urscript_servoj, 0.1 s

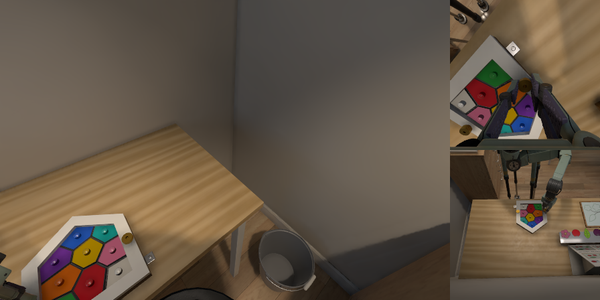R joints -116 100 80 122 77 93 -163, 463 323 60, 0 0 -100, 41 91 0, 23. Torso joints 573. Base. Camera 234 -31 531, 70 -27 -66, -36 -93 0
servoj([-2.0252, 1.7429, 1.4010, 2.1273, 1.3359, 1.6185, -2.8473])
rq_move(205)
set_torso([0.573])
set_base([0.000, 0.000, 0.0000])

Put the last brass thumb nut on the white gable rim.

servoj([-2.0245, 1.7367, 1.4119, 2.1333, 1.3476, 1.6113, -2.8512])
rq_move(228)
